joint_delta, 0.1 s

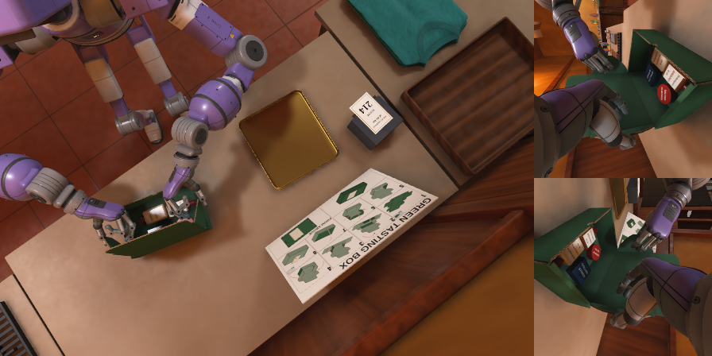R joints 73 47 -44 117 40 -47 -42, 602 -122 160, 81 -12 -57, 16 99 1, 41, tips 15 7 124, 24 62 126, 6 64 125, -10 40 66. L joints 75 40 -47 115 36 -51 -41, 605 79 158, 81 10 -57, -13 99 -1, 39, tips 15 -9 124, 24 -65 125, 6 -62 126, -10 -40 67. Torso joints 335. Base. Camera 747 243 1179, -14 6 -99, 38 92 0

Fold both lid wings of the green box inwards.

R497508496505508515486494t501501500i500494500m500495500r500500500 L496507496506505514488494t500499500i500505500m500506499r500500500 B500500500
